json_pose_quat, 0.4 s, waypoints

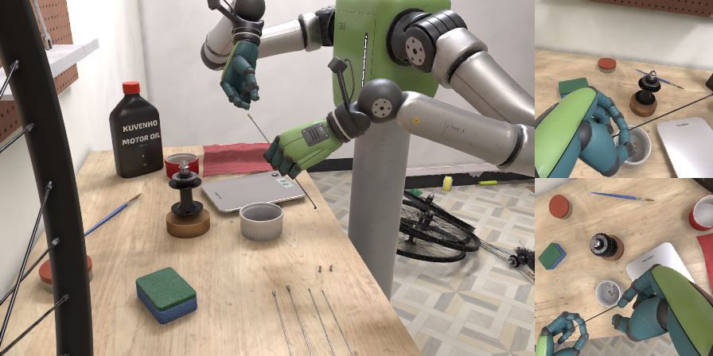R 439 148 251, -12 83 -54, 53 -40 -75, 3, tips 15 33 124, 16 59 125, 6 44 74, -10 40 66, -21 39 60. L 426 286 158, 10 -66 -75, -99 -16 0, 0, tips 18 -39 106, 19 -51 108, 7 -44 68, -10 -42 60, -22 -40 54. Camera 743 1043 469, -33 -86 -38, -93 36 0
{"right": {"position": [0.439, 0.148, 0.251], "rotation": [0.474, -0.834, -0.270, -0.080], "gripper": 0.003, "thumb": [0.015, 0.033, 0.124], "index": [0.016, 0.059, 0.125], "middle": [0.006, 0.044, 0.074], "ring": [-0.010, 0.040, 0.066], "little": [-0.021, 0.039, 0.060]}, "left": {"position": [0.426, 0.286, 0.158], "rotation": [0.232, 0.711, -0.607, 0.269], "gripper": 0.000, "thumb": [0.018, -0.039, 0.106], "index": [0.019, -0.051, 0.108], "middle": [0.007, -0.044, 0.068], "ring": [-0.010, -0.042, 0.060], "little": [-0.022, -0.040, 0.054]}}

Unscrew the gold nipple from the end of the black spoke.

{"right": {"position": [0.439, 0.149, 0.253], "rotation": [0.476, -0.848, -0.225, -0.055], "index": [0.016, 0.060, 0.125], "middle": [0.006, 0.044, 0.073], "ring": [-0.010, 0.040, 0.065]}, "left": {"position": [0.426, 0.285, 0.157], "thumb": [0.019, -0.041, 0.105], "index": [0.020, -0.049, 0.107], "little": [-0.021, -0.040, 0.053]}}
